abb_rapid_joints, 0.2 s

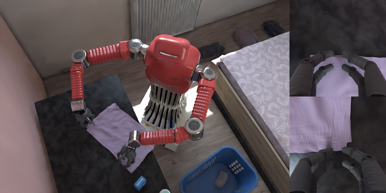R joints 93 58 -83 94 87 -91 56, 561 -357 776, -1 2 -100, 94 -34 -2, 19, tips 19 -18 147, 18 18 146, -18 18 146, -18 -18 146. L joints 105 12 -104 76 -103 62 -38, 688 -16 773, 40 -13 -91, -32 -95 0, 19, tips 18 18 146, 18 -18 147, -18 -18 146, -18 18 147. Torso joints 269. Camera 992 244 2355, -43 -19 -88, -43 90 2
T_ROB_R: MoveAbsJ [93.4,58.2,-82.9,94.2,87.3,-90.9,55.9], vmax, fine, tool0;
T_ROB_R: g_MoveTo 19.3;
T_ROB_R: Set_thumb [18.6,-17.7,146.5];
T_ROB_R: Set_index [18.4,17.6,146.4];
T_ROB_R: Set_middle [-18.4,18.3,146.4];
T_ROB_R: Set_ring [-18.4,-18.4,146.3];
T_ROB_L: MoveAbsJ [104.7,12.2,-103.6,76.5,-103.2,61.6,-38.4], vmax, fine, tool0;
T_ROB_L: g_MoveTo 19.2;
T_ROB_L: Set_thumb [18.3,17.6,146.2];
T_ROB_L: Set_index [18.4,-17.6,146.6];
T_ROB_L: Set_middle [-18.4,-17.5,146.3];
T_ROB_L: Set_ring [-18.4,17.9,146.9];
Set_torso [269.2];

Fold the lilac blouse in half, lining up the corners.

T_ROB_R: MoveAbsJ [93.6,57.2,-84.4,95.4,84.0,-92.6,56.6], vmax, fine, tool0;
T_ROB_R: g_MoveTo 19.4;
T_ROB_R: Set_thumb [18.7,-17.8,146.5];
T_ROB_R: Set_index [18.4,17.8,146.4];
T_ROB_R: Set_middle [-18.4,18.6,147.2];
T_ROB_R: Set_ring [-18.4,-18.5,146.3];
T_ROB_L: MoveAbsJ [104.6,11.7,-103.6,76.4,-103.4,61.7,-38.0], vmax, fine, tool0;
T_ROB_L: g_MoveTo 19.5;
T_ROB_L: Set_thumb [18.3,17.8,146.2];
T_ROB_L: Set_index [18.4,-17.9,146.7];
T_ROB_L: Set_middle [-18.4,-18.2,146.6];
T_ROB_L: Set_ring [-18.4,17.7,146.9];
